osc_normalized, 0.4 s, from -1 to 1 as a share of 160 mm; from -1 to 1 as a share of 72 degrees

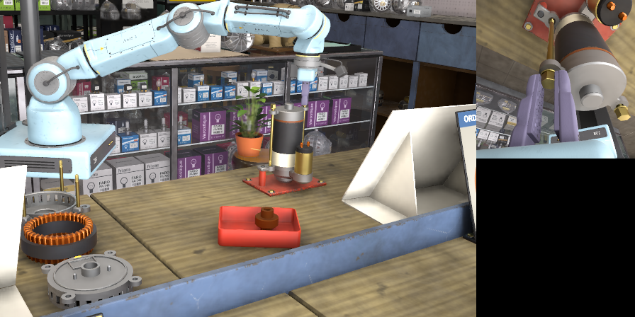R 752 -67 228, 0 0 -100, -18 -98 0, 12. Base. Camera 615 -1601 527, -2 96 -29, 100 3 3

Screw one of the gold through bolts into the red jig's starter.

[-0.001, -0.007, 0.000, 0.001, 0.001, -0.016, 1.00, 0.000, 0.000, 0.000]
